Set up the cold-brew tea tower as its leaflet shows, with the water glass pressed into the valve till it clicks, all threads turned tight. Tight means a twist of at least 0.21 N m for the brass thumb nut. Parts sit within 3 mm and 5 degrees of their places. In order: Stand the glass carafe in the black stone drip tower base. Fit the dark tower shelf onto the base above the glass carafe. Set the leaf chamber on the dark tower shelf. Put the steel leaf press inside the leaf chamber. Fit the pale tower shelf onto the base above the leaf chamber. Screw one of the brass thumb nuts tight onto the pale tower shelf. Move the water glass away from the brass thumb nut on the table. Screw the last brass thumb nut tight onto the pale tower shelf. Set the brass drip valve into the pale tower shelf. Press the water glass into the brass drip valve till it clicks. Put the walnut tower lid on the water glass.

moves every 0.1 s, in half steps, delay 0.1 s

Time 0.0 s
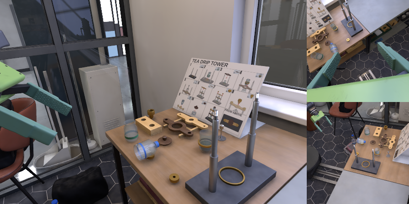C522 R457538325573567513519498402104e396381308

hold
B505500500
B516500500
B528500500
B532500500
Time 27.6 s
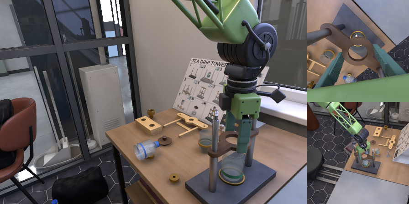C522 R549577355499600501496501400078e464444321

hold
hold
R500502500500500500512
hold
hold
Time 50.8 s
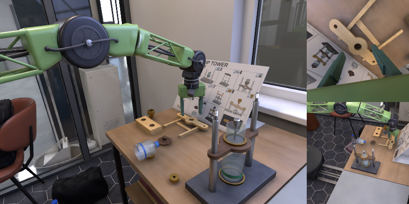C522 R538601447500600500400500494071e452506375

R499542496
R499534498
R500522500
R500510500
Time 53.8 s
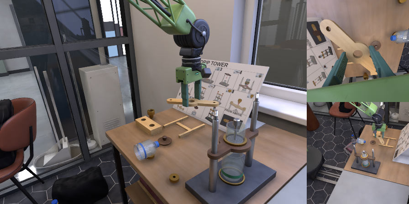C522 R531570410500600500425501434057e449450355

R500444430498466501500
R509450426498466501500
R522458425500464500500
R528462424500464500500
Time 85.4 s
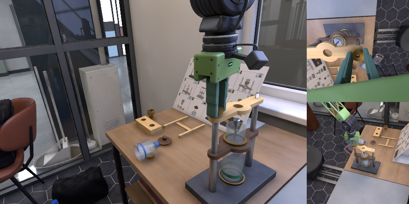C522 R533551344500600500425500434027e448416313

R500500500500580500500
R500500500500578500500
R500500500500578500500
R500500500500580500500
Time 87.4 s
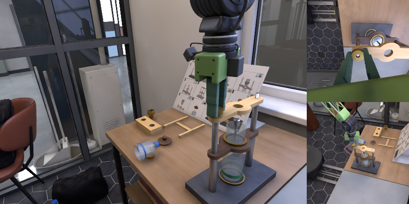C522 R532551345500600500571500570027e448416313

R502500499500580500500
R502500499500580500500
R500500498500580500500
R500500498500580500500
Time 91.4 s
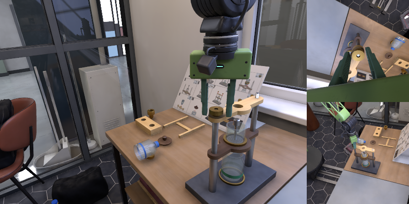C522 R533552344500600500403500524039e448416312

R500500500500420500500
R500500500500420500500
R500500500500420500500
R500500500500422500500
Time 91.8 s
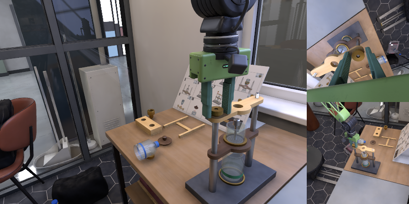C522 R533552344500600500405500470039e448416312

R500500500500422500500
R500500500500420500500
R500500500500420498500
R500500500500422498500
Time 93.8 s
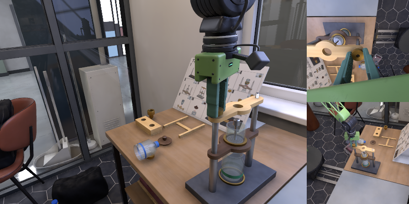C522 R533551344500600500428500431027e448416313

R500500500500580500500
R500500500500580500500
R500500500500580500500
R500500500500580500500
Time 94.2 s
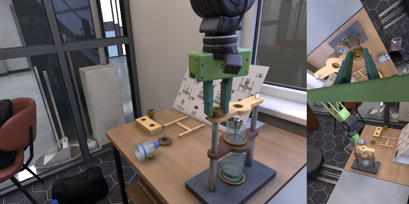C522 R533552344500600500401500486027e448416313

R500500500500580500500
R500500500500578500500
R500500500500578500500
R500500500500580500500
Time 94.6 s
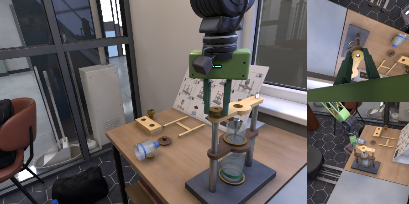C522 R533552344500600500411500545027e448416313

R500500500500580500500
R500500500500580500500
R500500500500580500500
R500500500500580500500
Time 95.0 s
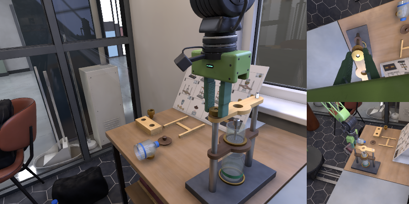C522 R533552344500600500454500589027e448416313

R500500500500578500500
R500500500500578500500
R500500500500580500500
R500500500500580500500
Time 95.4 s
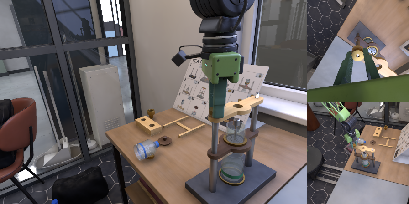C522 R533552345500600500513500599027e448416313

R500500500500580500500
R500500500500580500500
R500500500500580500500
R500500500500580500500
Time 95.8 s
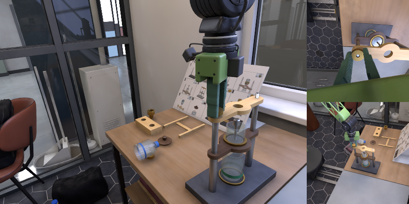C522 R533552345500600500569500573027e448416313

R500500500500578500500
R500500500500578500500
R500500500500580500500
R500500500500580500500
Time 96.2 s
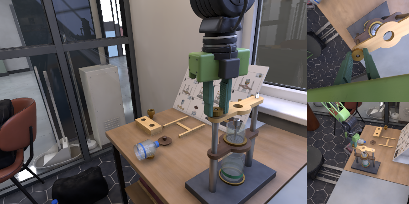C522 R533552345500600500596500528027e448416313

R500500500500580500500
R500500500500580500500
R500500500500580500500
R500500500500578500500
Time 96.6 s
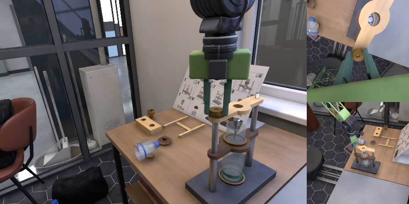C522 R533552345500600500594500467027e448416313

R500500500500578500500
R500500500500572500500
R500500500500542500500
R500500500500514500500
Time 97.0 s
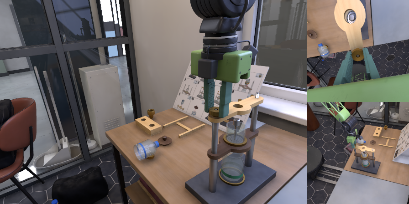C522 R533552345500600500557500418027e448416313

hold
hold
R500500500500464500512
R500500500500430500500
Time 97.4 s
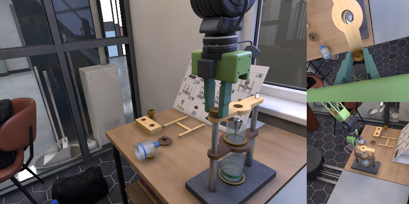C522 R533552345500600500558500418027e448416313

R500500500500420500500
R500500500500422500500
R500500500500422500500
R500500500500422500500
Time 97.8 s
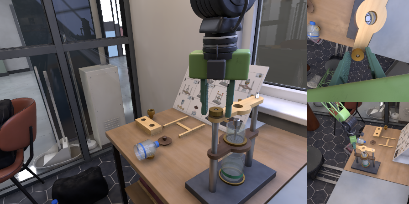C522 R533552345500600500594500466039e448416313

R500500500500422500500
R500500500500422500500
R500500500500422500500
R500500500500422500500
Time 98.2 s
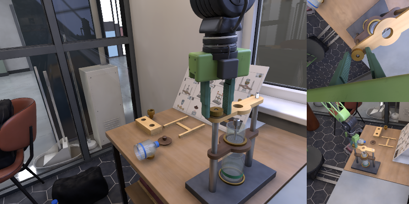C522 R533552345500600500598500518039e448416313

R500500500500424500500
R500500500500424500500
R500500500500422500500
R500500500500422500500
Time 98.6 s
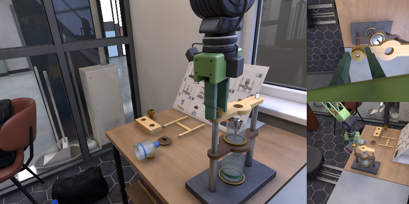C522 R533552345500600500565500576039e448416313

R500500500500422500500
R500500500500422500500
R500500500500422500500
R500500500500422500500
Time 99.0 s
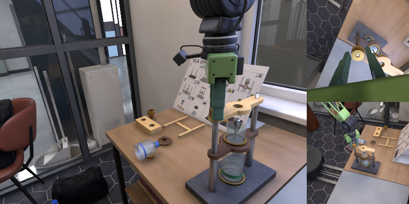C522 R533552345500600500510500599039e448416313

R500500500500422500500
R500500500500424500500
R500500500498424500500
R500500500498422500500
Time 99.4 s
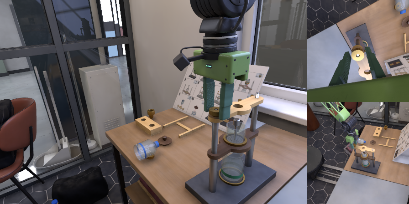C522 R533552345500600500452500588039e448416313

R500500500500422500500
R500500498500422500500
R500500500500422500500
R500500502500422500500
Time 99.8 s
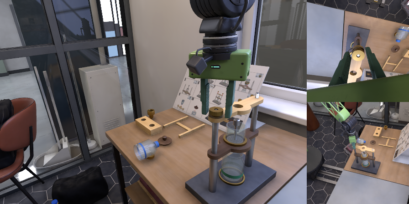C522 R533552344500600500411500545039e448416313

R500500500500422500500
R500500500500422500500
R500500500500422500500
R500500500498424500500
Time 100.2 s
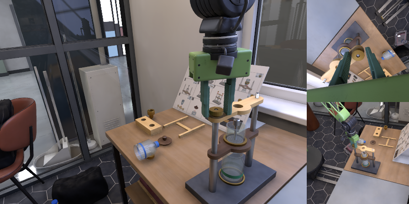C522 R533552345500600500401500486039e448416313

R500500500498424500500
R500500500500422500500
R500500500500422500500
R500500500500438500500
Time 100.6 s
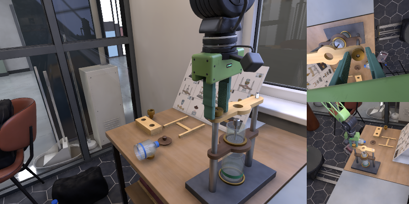C522 R533552344500600500426500432039e448416313

R500500500500468500500
hold
hold
hold
R500500500500536500478
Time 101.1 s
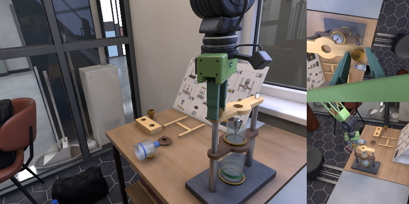C522 R533552344500600500443500418039e448416313

R500500500500570500500
R500500500500578500500
R500500502500578500500
R500500502500578500500
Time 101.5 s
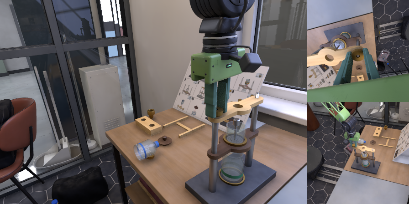C522 R533552344500600500414500448028e448416313

R500500502500578500500
R500500500502578500500
R500500500502578500500
R500500502500580500500
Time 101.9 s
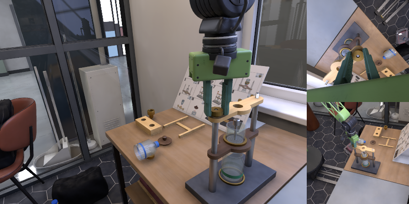C522 R533552344500600500400500506027e448416313

R501500502500580500500
R501500502500578500500
R502500500500578500500
R502500500500578500500
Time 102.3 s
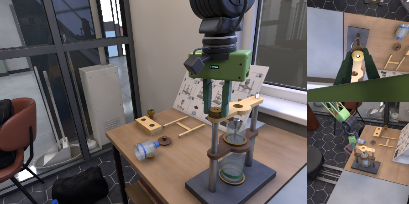C522 R532552344500600500422500563027e448416313

R502500500500578500500
R502500500500578500500
R502500500500578500500
R502500500500578500500
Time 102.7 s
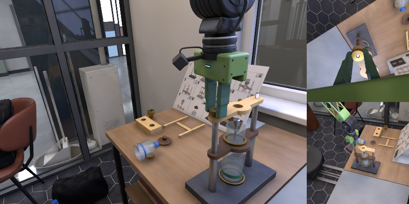C522 R532552344500600500471500596027e448416313

R502500500500578500500
R502500500500578498500
R502500500500578498500
R502500499500574500500
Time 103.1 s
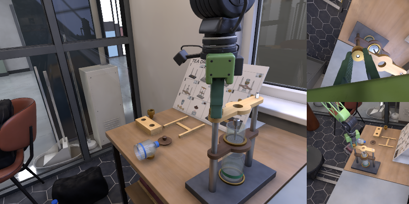C522 R532552345500600500531500595027e448416313

R502500499500556500500
R502500499500542500500
R502500499500536500500
R502500499500536500500
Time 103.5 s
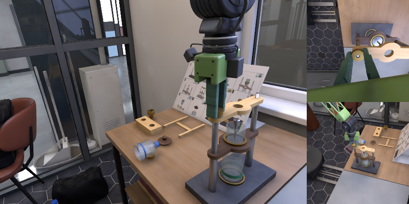C522 R532552345500600500569500572027e448416313

R502500499500536500500
R502500499500534500500
R500500498500526500500
R500500498500518498500
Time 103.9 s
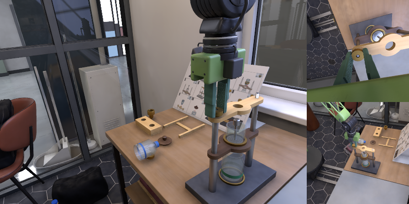C522 R532552345500600500585500553027e449416313

R500500500500496500500
hold
hold
hold
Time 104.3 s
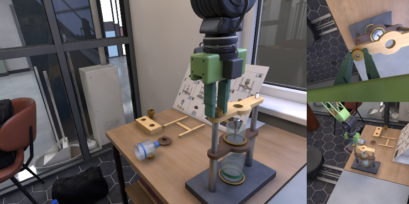C522 R533552345500600500586500550027e448416313

hold
R500500500500508500500
R500500500500518500500
R500500500500522500500
R500500500500518500500
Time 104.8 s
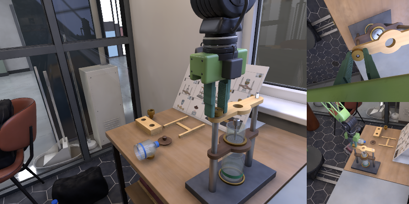C522 R532552345500600500589500545027e448416313

R500500500500512500500
hold
hold
R500500500500506500512
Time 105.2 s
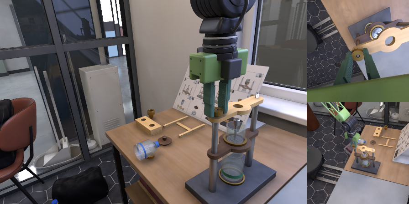C522 R532552345500600500591500541027e448416313

hold
hold
hold
hold
hold
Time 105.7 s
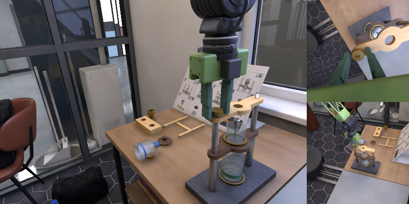C522 R532552345500600500592500539040e448416313

R500498500
R500494500
R500484502500498500500
R497476503500496500500
R489476510501490496500
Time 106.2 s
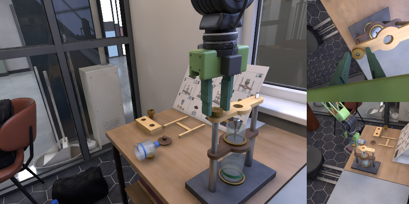C522 R532549345500600500592500540040e448415313

R479486518503480495500
R469506528504468491500
R463524534505460487540
R455536541504456484500
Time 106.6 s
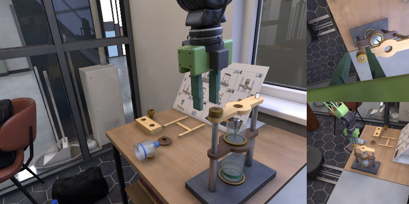C522 R527549350505600503582494556040e443411314

R453540542504452482500
R453542544502452482500
R453542542502452482500
R453542544501452480500
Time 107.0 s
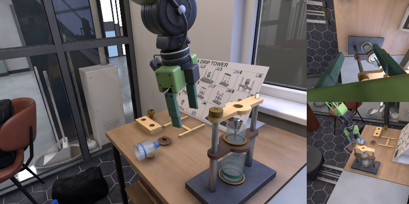C522 R517558359516598510555483582080e438408320

R453542542499452479500
R453540544497452479500
R455540543495452478500
R453540542493452478500
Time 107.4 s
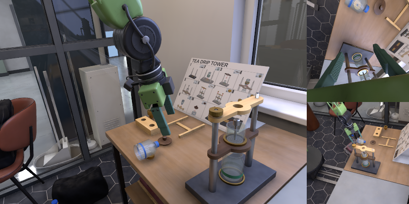C522 R508566368526595516523478595080e435409327

R453542542493454478500
R454542540493454478500
R455540541491454475500
R455538543489456475500
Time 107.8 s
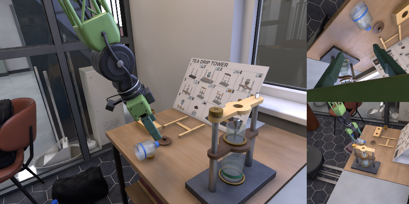C522 R497575377535591522483483597080e434413337

R455536541489458475500
R464530533492466480500
R474522525493474484500
R484514515496484491500
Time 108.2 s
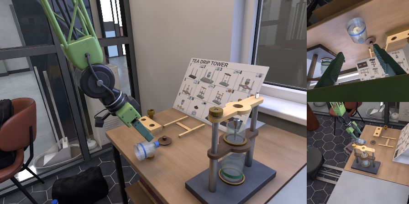C522 R487583386544585528450497586080e432418347

R490510508499492496500
hold
hold
hold
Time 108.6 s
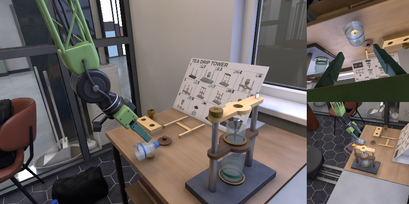C522 R485585388545584530445500583080e432421350

hold
R502504500
R502510500
R503526503500502500500
R505542503
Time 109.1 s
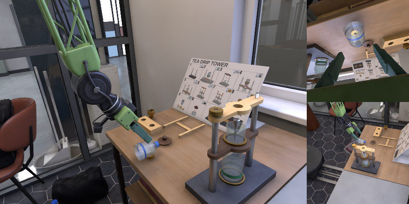C522 R486587388546584530445500584080e432422350

R505554505
R505556503
R505552503
R507546504
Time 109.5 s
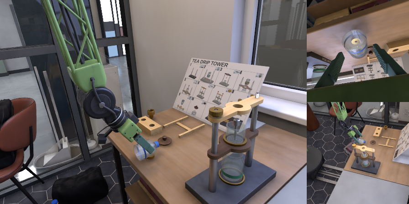C522 R487598389546584530446500584080e437431354

R505536503
R503526503
R502514500
R500506500
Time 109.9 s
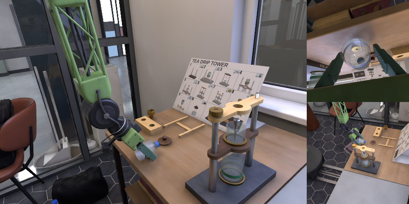C522 R488606389546584530446500584080e441439357

hold
R500500500500502500466
hold
hold
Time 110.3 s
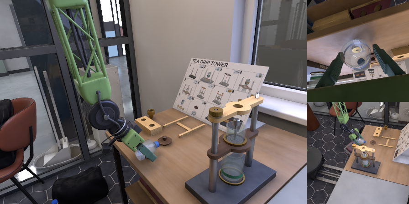C522 R488606389546584529446500584077e441440357

hold
hold
hold
hold
